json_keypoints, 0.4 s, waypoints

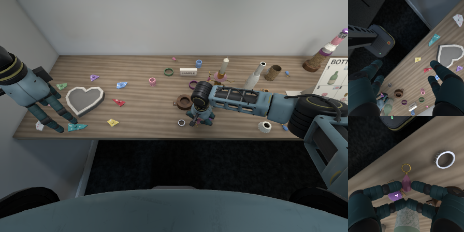R 465 -129 45, 8 -14 -99, 52 85 -8, 14, tips 18 -14 109, 19 16 109, -19 7 108, -19 -7 108. L 335 322 330, -1 0 -100, 74 67 0, 96, tips 18 56 131, 19 -56 131, -19 -56 131, -19 56 131. Base. Head 0 60. Camera 120 1 679, 50 0 -87, 0 -100 0
{"right": {"points": [455.3, -112.0, 163.1, 456.0, -143.1, 45.9, 473.7, -113.9, 43.3], "thumb": [18.4, -14.1, 109.0], "index": [18.6, 16.3, 109.1], "middle": [-18.6, 6.7, 108.2], "ring": [-18.6, -6.9, 108.2]}, "left": {"points": [335.8, 321.4, 450.3, 377.8, 360.3, 330.0, 292.1, 282.7, 330.5], "thumb": [18.5, 56.0, 131.0], "index": [18.6, -55.8, 131.2], "middle": [-18.6, -56.0, 130.7], "ring": [-18.6, 56.4, 130.9]}, "base": [0.0, 0.0, 0.000], "head": [0.001, 1.050]}

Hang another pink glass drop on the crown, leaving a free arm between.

{"right": {"points": [447.8, -102.0, 175.3, 466.9, -139.5, 62.4, 468.3, -120.1, 58.0], "thumb": [18.4, -11.1, 107.0], "index": [18.6, 11.3, 106.1], "middle": [-18.6, 4.2, 106.7], "ring": [-18.6, -4.3, 106.7]}, "left": {"points": [335.8, 321.4, 450.2, 377.8, 360.4, 329.9, 292.1, 282.8, 330.5], "index": [18.6, -56.7, 130.8], "middle": [-18.6, -56.4, 130.6], "ring": [-18.6, 57.1, 131.3]}, "base": [0.3, -0.1, 0.000], "head": [0.001, 1.049]}
